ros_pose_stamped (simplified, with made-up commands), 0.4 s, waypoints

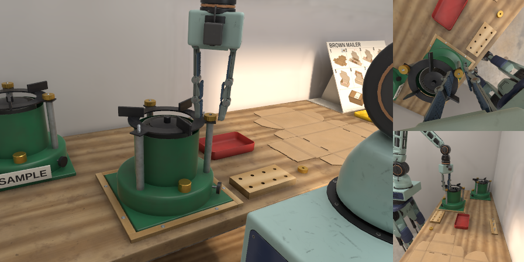R 389 28 200, 0 0 -100, -64 -77 0, 34. Base. Camera -112 361 398, 79 -48 -39, -50 -87 5
pose: {position: {x: 0.3888, y: 0.0284, z: 0.1998}, orientation: {x: 0.940, y: -0.342, z: -0.002, w: 0.001}}
gripper: {position: 0.0342}
base: {forward: 0.0000, left: 0.0000, turn_left: 0.000}

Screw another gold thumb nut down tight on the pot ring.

pose: {position: {x: 0.3881, y: 0.0290, z: 0.2004}, orientation: {x: 0.997, y: 0.076, z: -0.004, w: 0.000}}
base: {forward: -0.0002, left: 0.0001, turn_left: 0.000}
